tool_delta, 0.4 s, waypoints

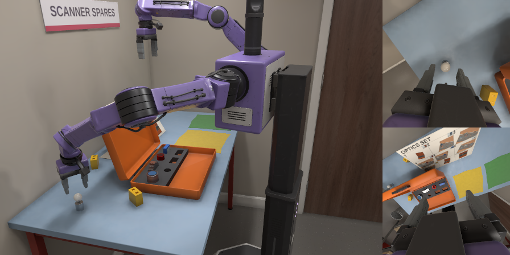R -210 158 1379, 0 100 0, 47 0 88, 94. L -430 553 866, -14 97 19, 81 0 58, 54. Base. Camera 1453, -1 36 93, 100 2 0

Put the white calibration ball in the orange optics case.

R500500500 L491500552500500500500 B500500500
